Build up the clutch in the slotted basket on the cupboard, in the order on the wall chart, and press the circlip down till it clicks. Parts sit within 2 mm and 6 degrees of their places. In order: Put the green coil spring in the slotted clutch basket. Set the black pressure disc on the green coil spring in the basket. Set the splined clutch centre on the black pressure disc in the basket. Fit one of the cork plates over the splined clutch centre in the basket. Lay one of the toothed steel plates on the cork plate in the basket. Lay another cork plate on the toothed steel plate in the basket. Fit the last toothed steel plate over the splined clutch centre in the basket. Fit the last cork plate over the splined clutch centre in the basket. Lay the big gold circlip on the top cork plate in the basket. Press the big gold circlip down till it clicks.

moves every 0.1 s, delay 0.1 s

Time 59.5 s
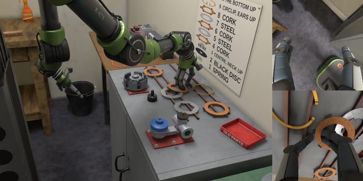C530 R556642520498600498423497437019t500482646i512518647m488517646e490569444 L409687574521588542584506446126t500575645i512426647m488426647e419593495

Rt500506500i500495500
Rt500504500i500495500m500495500
Rt500504498i500497499m500498499
Rt500505497i500496498m500497498
Rt500507497i500495498m500495498
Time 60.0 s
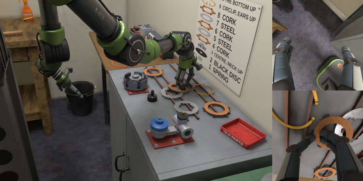C530 R555642520498600498423497437007t500488645i512512647m488512647e489569444 L409687574521588542584506446126t500575645i512426647m488426647e419593495

hold
Rt500505499i500496499
Rt500506499i500495499m500495499
Rt500507497i500495498
Ri500494498m500494498
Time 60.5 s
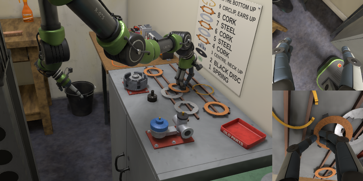C530 R556642520498600498423497437004t500490645i512511646m488511646e490569444 L409687574521588542584506446126t500575645i512426647m488426647e419593495

Rt500509496i500493497m500493497
Rm500492497
R499499498i500493497
R499494498
R498489499
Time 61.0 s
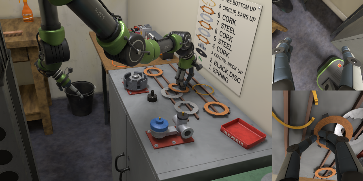C530 R555641520497600498423497437003t500490645i512509645m488510646e489569444 L409687574521588542584506446126t500575645i512426647m488426647e419593495

R496481502500502500500
R493477507500503500500m500493498
R487480513500505500500
R482487518500506500500i500495498
R478494521500507500500t500508497m500494498
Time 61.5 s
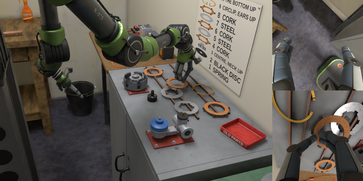C530 R552634523497600498420497441003t500490645i512509645m488510646e487569445 L409687574521588542584506446126t500575645i512426647m488426647e419593495

R478498522500507500500
R478499522500507500500t500507497
R479500522500507500500i500496499m500495498
R482504517500506500500t500506498
R486508512500504500500i500497499m500496498
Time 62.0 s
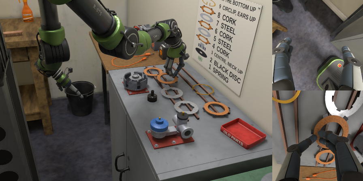C530 R542635533497600498414496450003t500490645i512510646m488511647e484565452 L409687574521588542584506446126t500575645i512426647m488426647e419593495

Rt500505498
R496503502501501500500t500504498
Ri500498499m500497498
Rt500503499m500497499
hold
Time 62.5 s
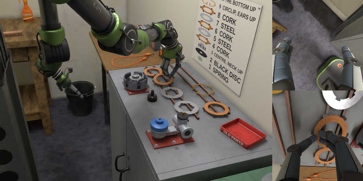C530 R541636535497600499413497451003t500491645i512510646m488511646e484565453 L409687574521588542584506446126t500575645i512426647m488426647e419593495

Rt500505498i500496499m500495499
R500503498m500495498
R500506498
R500508498t500504498i500497498m500496498
R499506498t500503499i500498499
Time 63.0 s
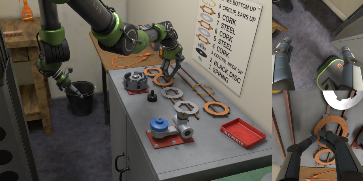C530 R541638535497600499413497451003t500491645i512510646m488511647e484564454 L409687574521588542584506446126t500575645i512426647m488426647e419593495

Rm500497499
R499501499
Rt500502499
Ri500499499
Rm500498499
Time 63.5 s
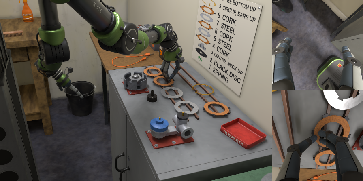C530 R541639535497600499413497451003t500490645i512510646m488511647e484564454 L409687574521588542584506446126t500575645i512426647m488426647e419593495

hold
Rt500498500i500502500m500501499
Rt500492501i500507501m500506500
Rt500488501i500511501m500510500
Rt500489501
hold
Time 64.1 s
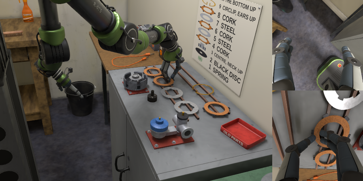C530 R541639535497600499413497451021t500481646i512519646m488519646e484564454 L409687574521588542584506446126t500575645i512426647m488426647e419593495

hold
hold
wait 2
R499498498
R499495498
R499491498
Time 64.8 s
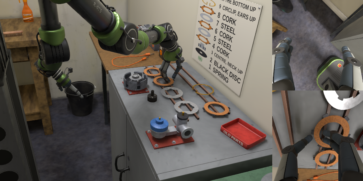C530 R541639534497600499413497451026t500478646i512521647m488521646e484564453 L409687574521588542584506446126t500575645i512426647m488426647e419593495

R499486499
R499483499
R499483499
R500485498
R500490498
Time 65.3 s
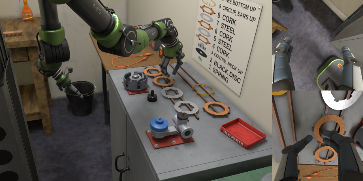C530 R541633535497600499413497451026t500478646i512521647m488521646e483565452 L409687574521588542584506446126t500575645i512426647m488426647e419593495

hold
R499498499
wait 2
R495496498500504500500t500492500i500508500m500508500
R491494496500507499500t500483500i500517500m500517500
R486495494500512499500t500476500i500524500m500524500
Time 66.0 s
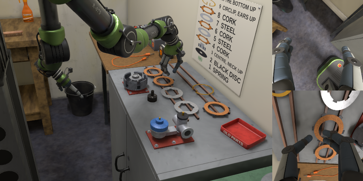C530 R540631534497600499412497453033t500474646i512524647m488524646e482566452 L409687574521588542584506446126t500575645i512426647m488426647e419593495

R483498492500515499500t500473500i500528500m500528500
R482503492500517499500t500472500i500529500m500528500
R483507493501516499500t500476500i500522500m500525500
R488511494500514499500t500484499i500516499
R492512496500511499500
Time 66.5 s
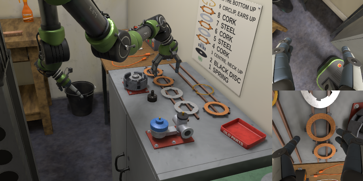C530 R534632532498600500404498473109t500436646i512562647m488563647e478570450 L409687574521588542584506446126t500575645i512426647m488426647e419593495

R497508498
R499504499
hold
hold
hold
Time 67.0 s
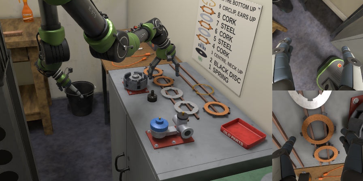C530 R532635531499600500402499481119t500432646i512567647m488567647e477569451 L409687574521588542584506446126t500575645i512426647m488426647e419593495

R499502498
R499505498
R499509498
R499512498
R499512498
R499511499
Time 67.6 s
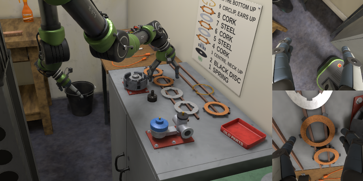C530 R532639531499600500402499481119t500432646i512567647m488567647e477569451 L409687574521588542584506446126t500575645i512426647m488426647e419593495

R499508499
R499506499
hold
hold
hold
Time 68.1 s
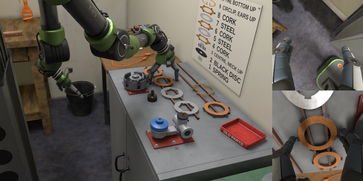C530 R532642531499600500402499481118t500432646i512567647m488567647e478569452 L409687574521588542584506446126t500575645i512426647m488426647e419593495

Rt500502500i500497500
Rt500503501i500493502
hold
Rt500503500i500493501
Ri500496501
hold
Rt500503500i500496501
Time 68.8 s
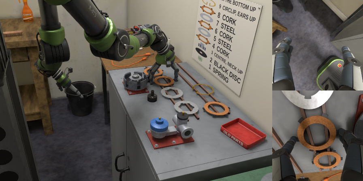C530 R532642531499600500402499481112t500435646i512560648m488567647e478569452 L409687574521588542584506446126t500575645i512426647m488426647e419593495

Rt500504501
hold
Ri500495501
Rt500502500
hold
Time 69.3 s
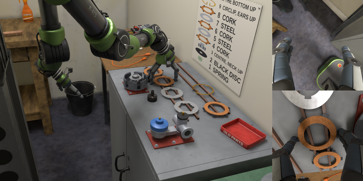C530 R532642531499600500402499481110t500436646i512560648m488567647e478569452 L409687574521588542584506446126t500575645i512426647m488426647e419593495

hold
Rt500505501i500497500
hold
hold
hold
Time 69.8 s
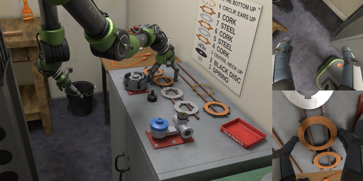C530 R532642531499600500402499481109t500438646i512561648m488567647e478569452 L409687574521588542584506446126t500575645i512426647m488426647e419593495

Rt500503500
hold
hold
hold
hold
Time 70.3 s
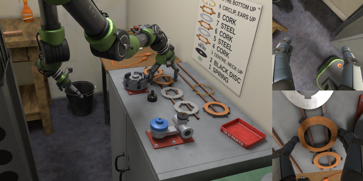C530 R532642531499600500402499481108t500439646i512560648m488567647e478569452 L409687574521588542584506446126t500575645i512426647m488426647e419593495

R499493499
R499486499
R499475499
R498467498500499500500
R492454496500494500500
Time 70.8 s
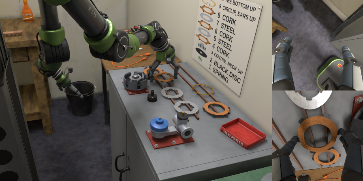C530 R532636531499600500402499480108t500439646i512560648m488567647e477570450 L409687574521588542584506446126t500575645i512426647m488426647e419593495

R484446494500488500500
R468448489500482500500
R454457485500478500500
R442473481500477500500
R438486480500477500500
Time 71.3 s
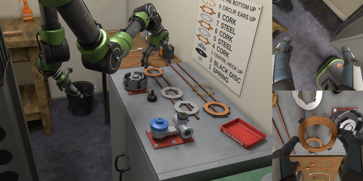C530 R519616526500600500410500457108t500439646i512560648m488567647e469579441 L409687574521588542584506446126t500575645i512426647m488426647e419593495

R439504481499478500500
R445517483499480501500
R462528488499486501500
R479530493500491501500
R493522497
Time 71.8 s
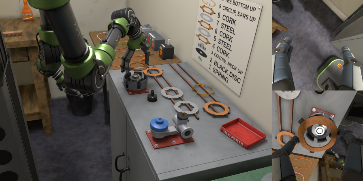C530 R498623520500600499424499435108t500439646i512560648m488567647e460586428 L409687574521588542584506446126t500575645i512426647m488426647e419593495

hold
R500503499
hold
hold
R499501498
R500503498
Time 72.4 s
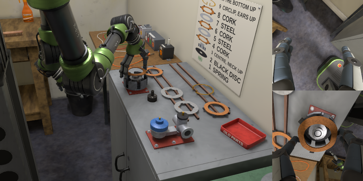C530 R498626520499600499425499434108t500439646i512560648m488567647e460587427 L409687574521588542584506446126t500575645i512426647m488426647e419593495

R500507498
R500509499
R499512499
R499512499
R499513498
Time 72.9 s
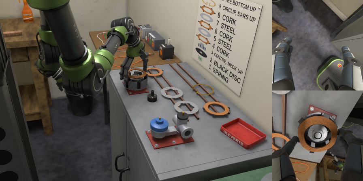C530 R498630519499600499425499434108t500439646i512560648m488567647e460587427 L409687574521588542584506446126t500575645i512426647m488426647e419593495

R500512499
R500512499
R500510499
R499507499
R499505499
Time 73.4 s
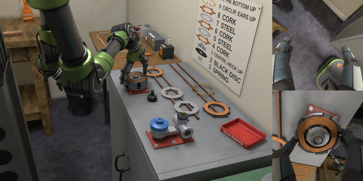C530 R498635519499600499425499434108t500439646i512560648m488567647e460587426 L409687574521588542584506446126t500575645i512426647m488426647e419593495

hold
hold
hold
Ri500498500
Rt500501500i500499500
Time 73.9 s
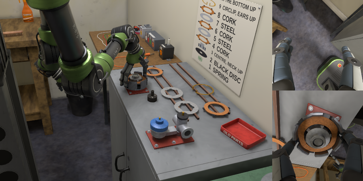C530 R498636519499600499425499434108t500439646i512560648m488567647e459587426 L409687574521588542584506446126t500575645i512426647m488426647e419593495

Rt500499500i500501500m500501500
Rt500498500i500502500m500503500
Rt500496500i500503500m500504500
Rt500496500i500503501m500505500
Rt500490500i500509500
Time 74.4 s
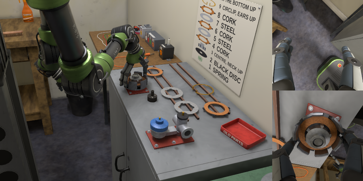C530 R498636519499600499425499434114t500436645i512564647m488571647e459587426 L409687574521588542584506446126t500575645i512426647m488426647e419593495

Rt500491500i500507500m500502500
Ri500505499m500499500
Rm500499500
hold
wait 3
R500493498t500505500i500495500m500495500
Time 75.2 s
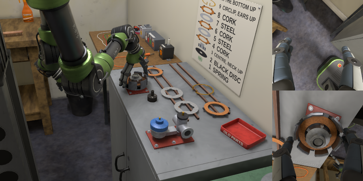C530 R498636520499600499425499434126t500426645i512572647m488572647e459587426 L409687574521588542584506446126t500575645i512426647m488426647e419593495

R499486498
R499475497501500499500t500505500
R498470496503500498500t500503501m500499500
R496471492508500496500t500511503i500493502m500493502
R494478488514500494500t500503501i500498501m500498501
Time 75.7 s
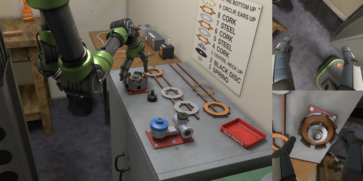C530 R498627519501600503425503434116t500434646i512566647m488567647e459588424 L409687574521588542584506446126t500575645i512426647m488426647e419593495

R493484485517500493500t500508501i500494501m500494501
R493487483518500492500t500511501i500492501m500492501
R493487484518500492500t500510501
R493487485518500493500t500492498i500505498m500505498
R494487487515500494500m500508498
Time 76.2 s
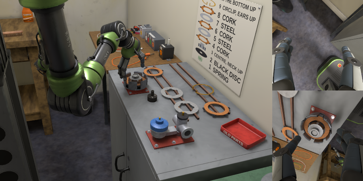C530 R496620513511595529426528438096t500445648i512558649m488558649e453592405 L409687574521588542584506446126t500575645i512426647m488426647e419593495

R495488490511500495500
R497491494506500497500
Ri500502500
R500499498501500500500
R500500499
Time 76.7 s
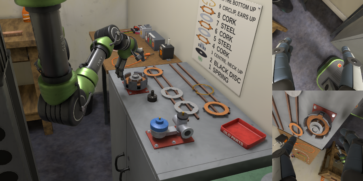C530 R495617511515591539428537441116t500433646i512566646m488566647e451593398 L409687574521588542584506446126t500575645i512426647m488426647e418593495

hold
B500501500
B500508499
B500521498
B500536497
B499547497
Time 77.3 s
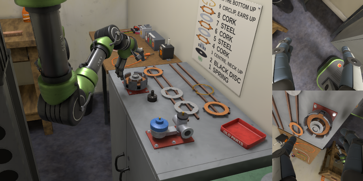C530 R493617516515591539427537442116t500433646i512567647m488566647e448593405 L408686580521588543583506445126t500575645i512426647m488426647e417593502

B499551497
B499548497
B500539497
B500525498
hold
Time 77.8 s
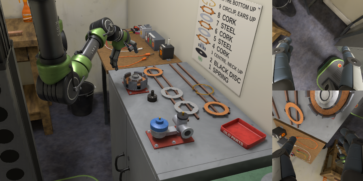C530 R486617539516591538427537442116t500433646i512566647m488566647e441593425 L401687603522588541583505444126t500575645i512426647m488426647e410593523

hold
hold
hold
hold
hold
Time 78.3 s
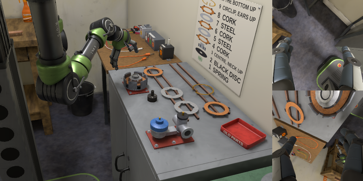C530 R487617536515591539427537443116t500433646i512566647m488566647e441593425 L402686601522588542583506444126t500575645i512426647m488426647e410593523

hold
hold
hold
hold
hold
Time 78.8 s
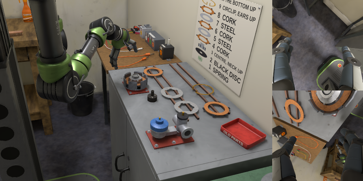C530 R487617538515591539427537443116t500433646i512566647m488566647e441593425 L402687602522588542583506444126t500575645i512426647m488426647e410593523

hold
R509497494499501501500
R520494486497502502500
R536494475494504503500
R546496467492505504500
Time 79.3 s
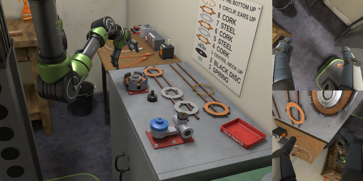C530 R491616535515592536426535443116t500433646i512566647m488566647e441593426 L402687602522588542583506444126t500575645i512426647m488426647e410593523

R553498463490506506500
R556499463489507506500
R556500463488507507500
R556502463488508507500
R555506463488507507500
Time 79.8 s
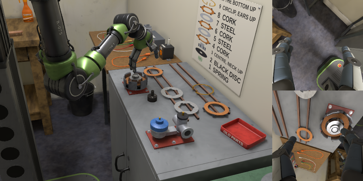C530 R514616520509597521418519446116t500433646i512566647m488566647e448592434 L402687602522588542583506444126t500575645i512426647m488426647e410593523

R553513464488507506500
R548523467488507506500
R541531471490506505500
R528535480492505504500
R516532488495503502500
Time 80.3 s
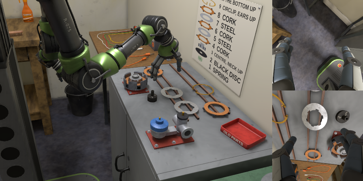C530 R536625507501600503412502453116t500433646i512566647m488566647e459589440 L402687602522588542583506444126t500575645i512426647m488426647e410593523

R506521495497502501500
R501510497
hold
hold
hold
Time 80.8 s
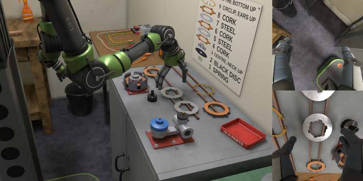C530 R539632505499600500411499455116t500433646i512566647m488566647e460589440 L402687602522588542583506444126t500575645i512426647m488426647e410593523

R500503499
R500506499500501500500
R500511498
R500514498
R500514498500501500500
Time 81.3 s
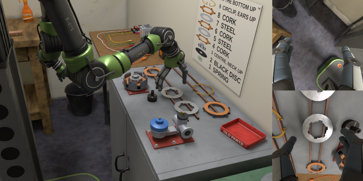C530 R539635505499600499410499456116t500433646i512566647m488566647e459589440 L402687602522588542583506444126t500575645i512426647m488426647e410593523

R500513499
R500509499
R499507499
R499504499
hold
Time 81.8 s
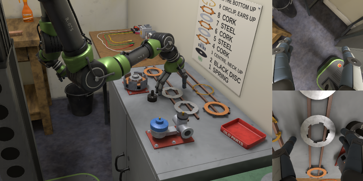C530 R539640505499600499410499456116t500433646i512566647m488566647e459589440 L402687602522588542583506444126t500575645i512426647m488426647e410593523

hold
hold
Rt500509500i500494500
Rt500514501i500483503
Rt500514501i500483503
Rt500513500i500483502
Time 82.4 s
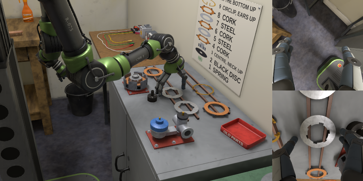C530 R539640505499600499410499456102t500442646i512558648m488566647e459589440 L402687602522588542583506444126t500575645i512426647m488426647e410593523

Rt500510499i500483501
Rt500512499i500483501
Rt500514498i500483500
Rt500515498i500483499
Rt500517498
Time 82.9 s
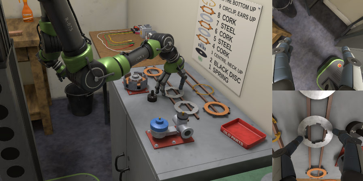C530 R539639505499600499410499456087t500452645i512546650m488566647e459589440 L402687602522588542583506444126t500575645i512426647m488426647e410593523

Rt500517498
Rt500516499
hold
hold
R498489498
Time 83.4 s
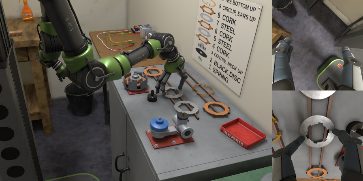C530 R539639505499600499410499456082t500457645i512547649m488566647e460589440 L402687602522588542583506444126t500575645i512426647m488426647e410593523

R496476499500499500500
R487461504500497499500
R475455509500494500500
R459460515500491500500
R449470520500490500500
